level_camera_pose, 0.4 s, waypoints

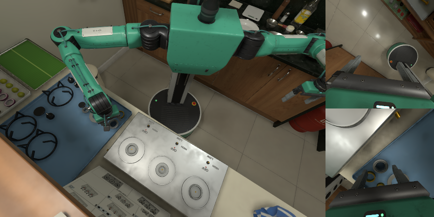R -225 758 303, -1 100 1, -89 0 -45, 74. L 712 588 376, 0 100 0, -100 0 5, 110. Base. Camera 833, 6 89 46, 100 -7 0
R444689326499600501411500455074 L678647344500600500400500505110 B500500500

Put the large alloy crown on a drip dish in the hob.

R442693327499600501412500452074
